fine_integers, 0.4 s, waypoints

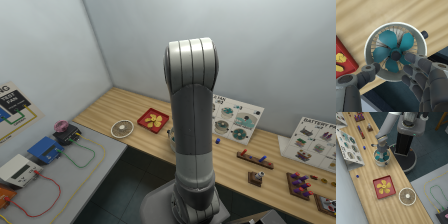R 438 -190 199, -5 0 -100, -100 -6 5, 53, tips 0 -39 176, 30 37 178, 0 37 178, -30 36 178. Base. Head -27 46. Camera 11 120 890, 62 -31 -72, -45 -89 0
43789,-18978,19850,22652,-21226,-501,5302,0,-3921,17597,3034,3707,17789,0,3710,17818,-3034,3615,17765,0,0,0,-4676,8008

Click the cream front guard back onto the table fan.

54949,-7561,19077,24856,-18560,-481,5447,0,-3967,17604,3034,3720,17786,0,3716,17811,-3034,3609,17742,-3,-3,3,-4670,8009
